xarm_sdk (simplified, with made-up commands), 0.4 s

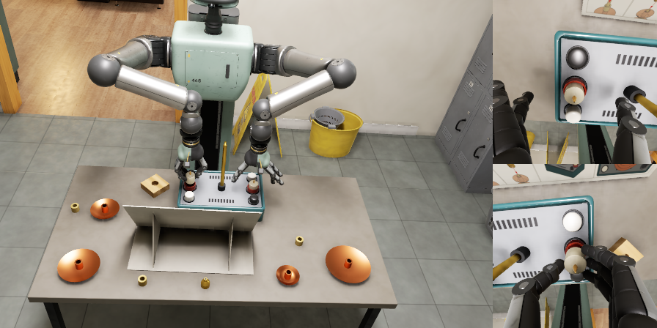R 408 -59 140, 0 1 -100, -1 -100 -1, 31, tips 0 -24 145, 23 19 146, 0 24 147, -23 19 146. L 409 179 126, 0 0 -100, 0 -100 0, 126, tips 0 75 145, 23 -102 130, 0 -73 146, -23 -102 130. Base. Camera 1627 -4 1245, -76 9 -65, 4 99 9
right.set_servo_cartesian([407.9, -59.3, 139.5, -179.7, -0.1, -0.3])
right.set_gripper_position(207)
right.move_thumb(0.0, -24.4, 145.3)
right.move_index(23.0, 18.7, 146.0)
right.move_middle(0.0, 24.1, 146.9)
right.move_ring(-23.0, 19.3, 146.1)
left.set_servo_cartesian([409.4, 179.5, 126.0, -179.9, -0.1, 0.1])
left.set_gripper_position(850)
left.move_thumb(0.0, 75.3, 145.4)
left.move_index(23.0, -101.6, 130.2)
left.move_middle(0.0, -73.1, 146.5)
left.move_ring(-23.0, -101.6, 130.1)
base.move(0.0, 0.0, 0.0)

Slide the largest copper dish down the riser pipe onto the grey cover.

right.set_servo_cartesian([407.4, -60.3, 130.1, -179.6, 0.4, 0.2])
right.set_gripper_position(104)
right.move_thumb(0.0, -19.4, 144.3)
right.move_index(23.0, 17.7, 146.0)
right.move_middle(0.0, 18.2, 146.2)
right.move_ring(-23.0, 18.3, 146.1)
left.set_servo_cartesian([452.8, 227.7, 123.7, -182.7, -2.5, 17.8])
left.set_gripper_position(697)
left.move_thumb(0.0, 60.8, 145.3)
left.move_index(23.0, -102.7, 129.5)
left.move_middle(0.0, -57.8, 146.7)
left.move_ring(-23.0, -102.7, 129.5)
base.move(0.1, 0.0, 0.0)
